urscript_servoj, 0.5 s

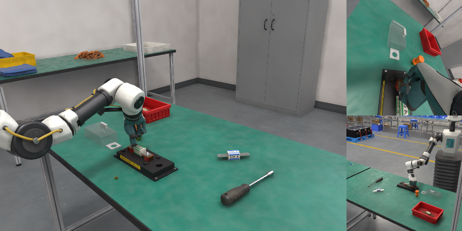R joints 42 14 67 32 -84 -50, 604 -301 43, -3 -12 -99, 71 69 -11, 0, tips 17 35 106, 19 56 107, 6 43 74, -10 40 66, -21 39 59. Torso joints 351. Base. Camera -121 -950 513, 78 51 -35, 53 -84 -4
servoj([0.7250, 0.2487, 1.1640, 0.5661, -1.4620, -0.8645])
rq_move(255)
set_thumb([0.017, 0.035, 0.106])
set_index([0.019, 0.056, 0.107])
set_middle([0.006, 0.043, 0.074])
set_ring([-0.010, 0.040, 0.066])
set_little([-0.021, 0.039, 0.059])
set_torso([0.351])
set_base([0.000, 0.000, 0.0000])

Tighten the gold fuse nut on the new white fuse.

servoj([0.6574, 0.2299, 1.2661, 0.4653, -1.4062, -0.6614])
set_thumb([0.018, 0.042, 0.103])
set_index([0.020, 0.051, 0.106])
set_middle([0.006, 0.043, 0.068])
set_ring([-0.010, 0.041, 0.061])
set_little([-0.021, 0.040, 0.055])
set_base([0.000, 0.000, -0.0002])
